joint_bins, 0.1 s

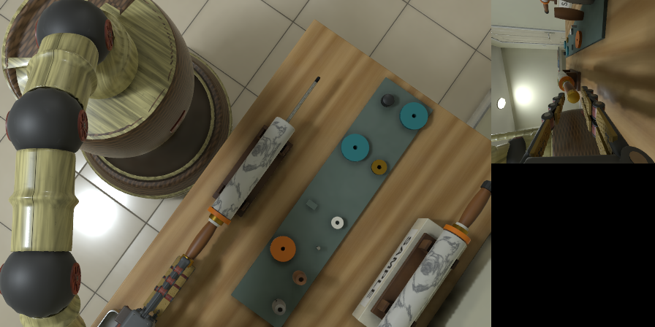R joints 55 54 21 76 36 101 104, 408 -264 66, 3 98 -21, 4 -21 -98, 37. Torso joints 239. Base. Camera 467 -99 1352, -6 7 -100, 83 56 -1

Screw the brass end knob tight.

128 127 130 126 128 128 87 71 128 128 128 128
